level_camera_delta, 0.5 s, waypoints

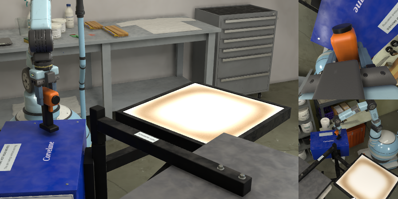R -378 579 1471, 0 100 0, -69 1 -72, 46. Camera 757, 0 37 93, 100 -1 0

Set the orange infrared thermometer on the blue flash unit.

R498509500500500500492
